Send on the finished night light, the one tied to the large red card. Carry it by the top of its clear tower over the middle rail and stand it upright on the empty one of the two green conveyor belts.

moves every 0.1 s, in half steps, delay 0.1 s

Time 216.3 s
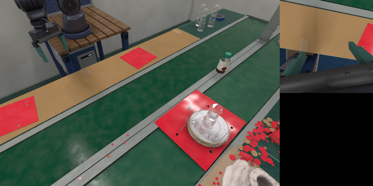C548 R404607408512599489453496412110e340464486

hold
R517498493500502498500
R544498481497502496500
R578496466495504493500
R607494456492506489500
R624492447490508487500
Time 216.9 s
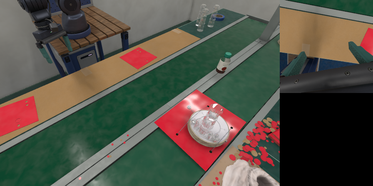C548 R412607404514598487452495412110e342464483

R632492446490508485500
R631492444490508485500
R631492444490508485500
R631490444490510485500
R633490444490510485500
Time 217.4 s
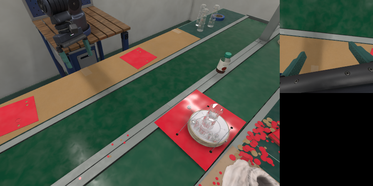C548 R442605391523595478445494416110e358466466

R632490446490508485500
R631492444490508487500e592510452
R631492444490508485500e597510457
R631492444490508485500e599512461
R631490444490508485500e598514463
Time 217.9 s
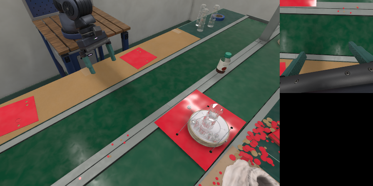C548 R467604380530591471440494420110e373468457

R631490444490508485500e598516467
R631490444490510487500e603518471
R631490444490510485500e605520474
R631490444490510485500
R629490444490508485500
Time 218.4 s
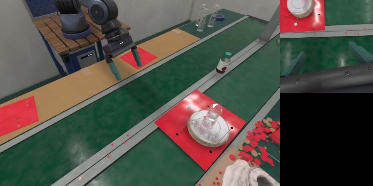C548 R498602367538584462434496425110e398473448

R629490444490508487500
R629490444490508487500
R631490444488508486500
R629490444488508486500
R629490444488508486500
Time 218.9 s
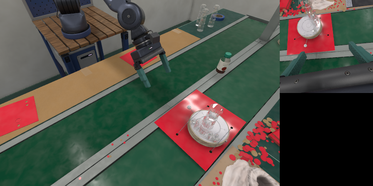C548 R523600356543578454430497429110e416479445

R629490442490510485500
R627490445490510485500
R623490445490508487500
R606490454492508489500e593548502
R583492461493506491500e573540503
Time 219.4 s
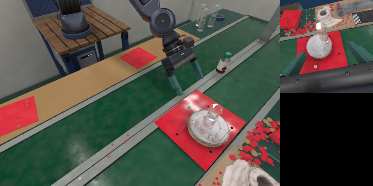C548 R550598345547570446425499434110e439488444

R555494476e552526507
Re527514504
hold
hold
R500500500
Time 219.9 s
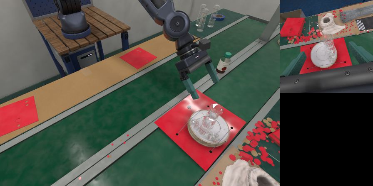C548 R559597341548567443424500435110e449494444

hold
R501504496500500498462
R510516484
R522534470
R534550455
R540558445
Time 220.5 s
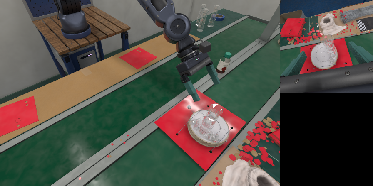C548 R561601338548567443424500435100e451499440

R542562443
R542560445
R533552453
R527540464
R515522480
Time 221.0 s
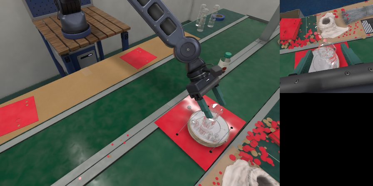C548 R570613326548567443424500435072e456516429

R509510491
R502500498
R500500500498500500460
hold
hold
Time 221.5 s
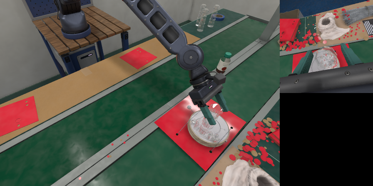C548 R571615324548567443424500435072e456518428

hold
hold
hold
hold
hold
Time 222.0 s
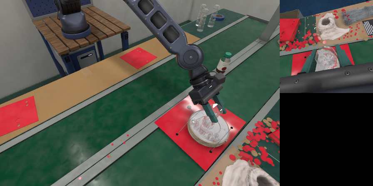C548 R571615324548566443424500435045e457518429

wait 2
R500474500
R500448500
R500420500
R500416502
R500440500
R500466500502500498500
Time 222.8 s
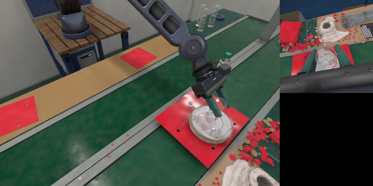C548 R571605324548567443424499435045e453514428

hold
R500496500
hold
R497498505
R481498523
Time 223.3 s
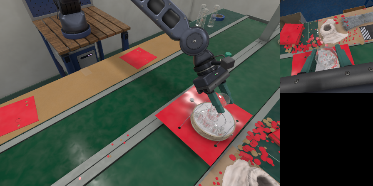C548 R571601324548567443424500435045e451513428

R463498548
R439498578
R425500594
R419500597
R423500592500502502500
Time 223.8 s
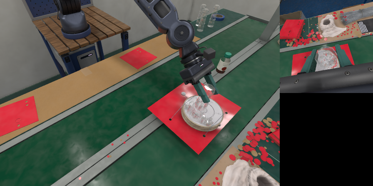C548 R559601339549566443424500435045e451496443

R427500584
R435500580
R436498574
R436500576
R429498583500502500500
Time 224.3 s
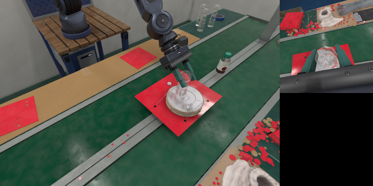C548 R545601356548566443424500436045e462484471

R423498592
R418496601500502500500
R414502604
R416512603502502500500
R424530590
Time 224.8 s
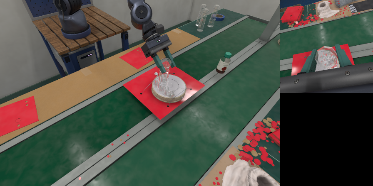C548 R530601375548566442423500436045e466478491

R451554562
R474572532
R493570509
R498550502
R500526500500500502500
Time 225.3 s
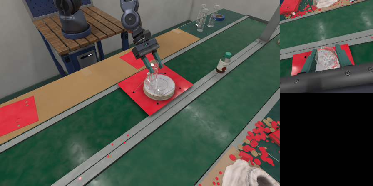C548 R522614385547566442422500437045e475483502

hold
hold
hold
R500498500500500500500
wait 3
R500500500500500500530
hold
hold
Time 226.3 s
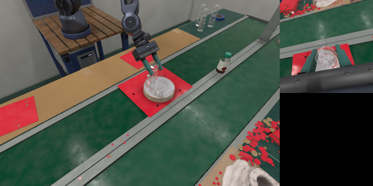C548 R522615385548566442423500437045e476484502

hold
hold
hold
R498496502500500500535
R492484511502500502500
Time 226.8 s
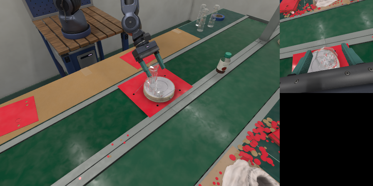C548 R522615385547566442423500437075e476484502

R481464523
R469438537505502503500
R459418551
R454404555505500503500
R452404560505500503500
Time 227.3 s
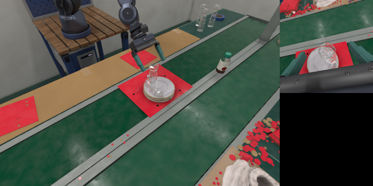C548 R516604391546568443422500437110e460471508

R457412551505500503500
R464428544
R478454526
R488478514
hold
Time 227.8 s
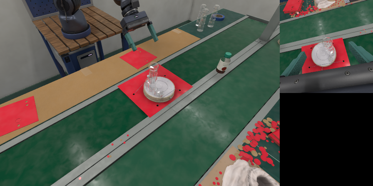C548 R509589400545570444422500437110e440460512

hold
hold
hold
hold
hold
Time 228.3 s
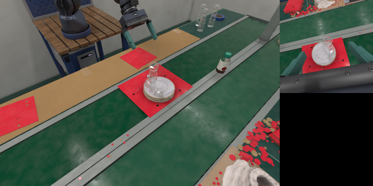C548 R508588401545570444422500437110e439459512

hold
hold
hold
hold
hold
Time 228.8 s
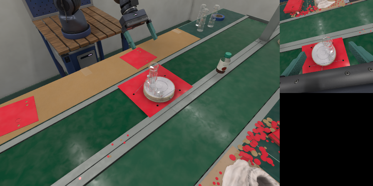C548 R508588401545570444422500437110e439459512

done
